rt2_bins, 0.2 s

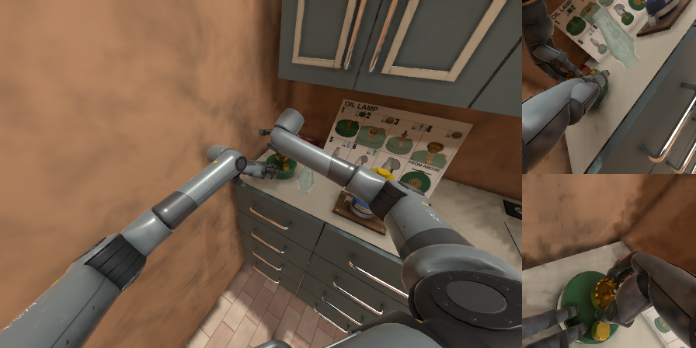R 705 -297 88, 1 0 -100, 89 -45 1, 49, tips 15 14 123, 27 80 125, 6 80 125, -14 43 56. L 620 -168 24, 5 -13 -99, -27 95 -14, 29, tips 58 -103 74, 34 -145 95, 6 -153 101, -22 -144 97. Base. Head -17 41. Camera 127 -24 530, 72 -22 -66, -30 -96 0

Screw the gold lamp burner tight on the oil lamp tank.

0 128 127 128 128 128 109 165 128 128 128 128 128 128 128 128 128 128 128 128 128 128 128 128 128 128 218 128 128 128 128 128 128 128 128 128 128 128 128 128 128 128 128 128
